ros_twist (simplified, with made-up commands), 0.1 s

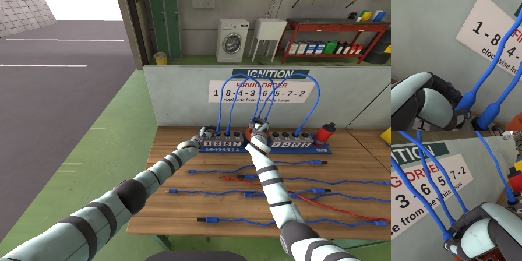R 675 -286 145, 94 26 -24, 28 -96 5, 7, tips 14 29 104, 19 50 106, 3 49 105. L 653 -108 90, 25 -95 -20, -97 -25 -1, 11, tips 16 -28 104, 18 -52 106, 6 -52 105. Base. Head 0 38. Camera 133 0 610, 71 0 -70, 0 -100 0

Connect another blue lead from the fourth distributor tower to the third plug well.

right_twist: {linear: {x: 0.000, y: 0.000, z: 0.000}, angular: {x: -0.02, y: 0.04, z: -0.01}}
right_gripper: {position: 0.000}
right_thumb: {thumb_x: 0.000, thumb_y: 0.000, thumb_z: 0.000}
right_index: {index_x: 0.000, index_y: 0.000, index_z: 0.000}
right_middle: {middle_x: 0.000, middle_y: 0.000, middle_z: 0.000}
left_twist: {linear: {x: 0.011, y: 0.004, z: 0.029}, angular: {x: 0.00, y: 0.00, z: 0.00}}
left_gripper: {position: 0.000}
left_thumb: {thumb_x: 0.000, thumb_y: 0.000, thumb_z: 0.000}
left_index: {index_x: 0.000, index_y: 0.000, index_z: 0.000}
left_middle: {middle_x: 0.000, middle_y: 0.000, middle_z: 0.000}
cmd_vel: {linear: {x: 0.000, y: 0.000}, angular: {z: 0.00}}
head: {pan: 0.00, tilt: 0.00}
